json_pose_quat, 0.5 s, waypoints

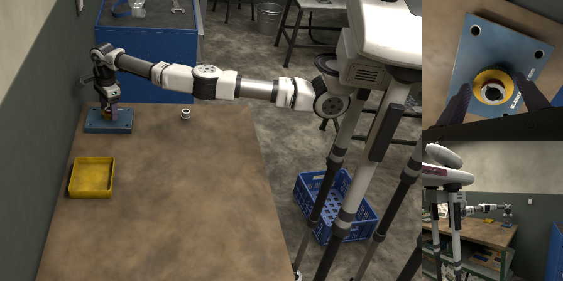R 948 -61 49, -2 0 -100, 73 -68 -1, 68. Base. Camera 454 1111 930, 8 -78 -62, -98 -17 8
{"arm": {"position": [0.948, -0.061, 0.049], "rotation": [0.004, -0.917, -0.400, 0.008], "gripper": 0.068}, "base": [0.000, 0.000, 0.000]}

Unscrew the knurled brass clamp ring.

{"arm": {"rotation": [0.005, -0.987, 0.159, 0.007]}}
